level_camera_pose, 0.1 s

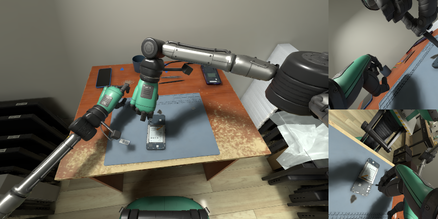R -58 406 289, -16 97 20, -16 17 -97, 0, tips 16 36 125, 21 47 122, 4 52 123, -9 33 67, -19 34 62. L -161 435 407, 24 63 74, -37 76 -53, 11, tips 17 -29 106, 18 -65 108, 7 -44 74, -10 -40 66, -21 -39 60. Base. Head 0 44. Camera 1257, 0 80 60, 100 0 0
R485601322484597520484517403000t500500500i500500500m500500500r500500500l500500500 L460609352524563574463576447011t500500500i500500500m500500500r500500500l500500500 B500500500 E500500

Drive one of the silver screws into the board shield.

R486602322486597521474517405000t499505499i500499499m500498500r500499501l501500500 Lt500501500
